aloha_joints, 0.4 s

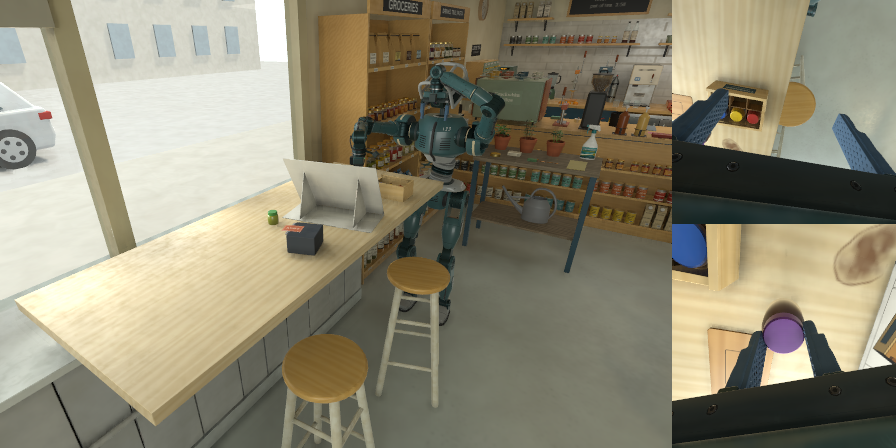R joints 103 20 -104 50 106 -90 93, 615 -183 1123, 1 1 -100, 90 44 1, 40. L joints 131 19 -71 92 -45 115 -90, 286 44 1393, 0 0 -100, 0 100 0, 110. Torso joints 485. Base. Camera 2158 745 1739, -74 -51 -43, -56 83 -1
[2.289, 0.327, -1.245, 1.601, -0.794, 2.006, -1.568, 1.00, 1.801, 0.342, -1.821, 0.878, 1.852, -1.567, 1.629, 0.36, 0.485, 0.000, 0.000, 0.000]

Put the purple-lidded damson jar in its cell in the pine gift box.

[2.290, 0.327, -1.245, 1.599, -0.793, 2.008, -1.568, 1.00, 1.957, 0.418, -1.759, 1.222, 1.917, -1.652, 1.607, 0.27, 0.484, 0.000, 0.000, 0.000]
